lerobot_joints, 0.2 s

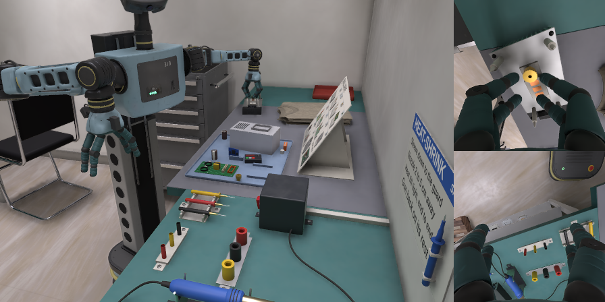R joints 13 100 -2 111 -76 97 111, 378 -424 220, 0 0 -100, 0 100 0, 112, tips 19 -66 131, 19 66 131, -19 66 131, -19 -66 131. L joints 103 130 -99 71 -93 94 -49, 63 710 73, 2 -13 -99, 99 16 0, 28, tips 18 22 131, 19 -22 131, -19 -19 130, -19 19 130. Torso joints 656. Base. Camera 1098 -873 602, -55 72 -42, 80 60 -2
{"right_j1.pos": 12.9, "right_j2.pos": 100.1, "right_j3.pos": -1.5, "right_j4.pos": 111.3, "right_j5.pos": -76.4, "right_j6.pos": 97.0, "right_j7.pos": 110.9, "right_grip.pos": 100, "right_thumb_x.pos": 18.6, "right_thumb_y.pos": -65.9, "right_thumb_z.pos": 131.2, "right_index_x.pos": 18.6, "right_index_y.pos": 65.7, "right_index_z.pos": 131.2, "right_middle_x.pos": -18.6, "right_middle_y.pos": 65.7, "right_middle_z.pos": 131.2, "right_ring_x.pos": -18.6, "right_ring_y.pos": -65.7, "right_ring_z.pos": 131.2, "left_j1.pos": 103.0, "left_j2.pos": 129.5, "left_j3.pos": -99.0, "left_j4.pos": 70.6, "left_j5.pos": -93.3, "left_j6.pos": 94.1, "left_j7.pos": -48.9, "left_grip.pos": 25, "left_thumb_x.pos": 18.5, "left_thumb_y.pos": 21.9, "left_thumb_z.pos": 131.0, "left_index_x.pos": 18.6, "left_index_y.pos": -21.9, "left_index_z.pos": 130.8, "left_middle_x.pos": -18.6, "left_middle_y.pos": -19.2, "left_middle_z.pos": 129.9, "left_ring_x.pos": -18.6, "left_ring_y.pos": 18.8, "left_ring_z.pos": 130.0, "t1.pos": 655.6, "forward.pos": 0.0, "left.pos": 0.0, "turn_left.pos": 0.0}

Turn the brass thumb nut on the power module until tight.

{"right_j1.pos": 12.7, "right_j2.pos": 100.2, "right_j3.pos": -1.2, "right_j4.pos": 111.2, "right_j5.pos": -76.3, "right_j6.pos": 97.1, "right_j7.pos": 110.8, "right_grip.pos": 100, "right_thumb_x.pos": 18.6, "right_thumb_y.pos": -65.8, "right_thumb_z.pos": 131.2, "right_index_x.pos": 18.6, "right_index_y.pos": 65.7, "right_index_z.pos": 131.2, "right_middle_x.pos": -18.6, "right_middle_y.pos": 65.7, "right_middle_z.pos": 131.2, "right_ring_x.pos": -18.6, "right_ring_y.pos": -65.7, "right_ring_z.pos": 131.2, "left_j1.pos": 105.4, "left_j2.pos": 130.7, "left_j3.pos": -98.3, "left_j4.pos": 71.3, "left_j5.pos": -93.2, "left_j6.pos": 91.9, "left_j7.pos": -12.9, "left_grip.pos": 25, "left_thumb_x.pos": 18.3, "left_thumb_y.pos": 22.0, "left_thumb_z.pos": 131.0, "left_index_x.pos": 18.6, "left_index_y.pos": -22.7, "left_index_z.pos": 130.6, "left_middle_x.pos": -18.6, "left_middle_y.pos": -21.1, "left_middle_z.pos": 131.2, "left_ring_x.pos": -18.6, "left_ring_y.pos": 21.3, "left_ring_z.pos": 130.6, "t1.pos": 654.7, "forward.pos": 0.0, "left.pos": 0.0, "turn_left.pos": 0.0}
